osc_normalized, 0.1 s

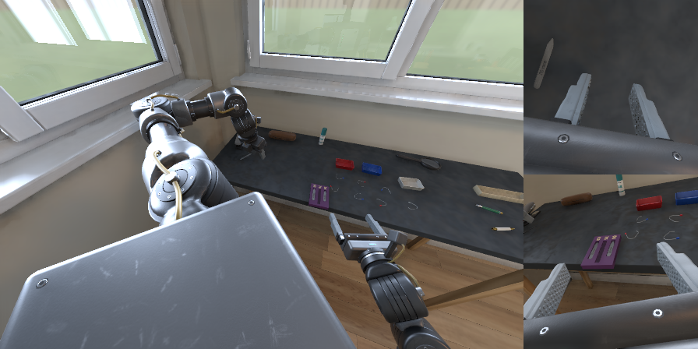R 446 209 867, 44 87 -23, 89 -45 -1, 99. L 350 658 829, 35 16 -92, 43 -90 0, 45. Camera 85 74 1327, 31 64 -70, 90 -43 0

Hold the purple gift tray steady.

[-0.002, 0.016, -0.007, 0.000, 0.005, -0.004, -0.81, -0.004, 0.014, 0.000, 0.001, -0.003, -0.006, 0.19]
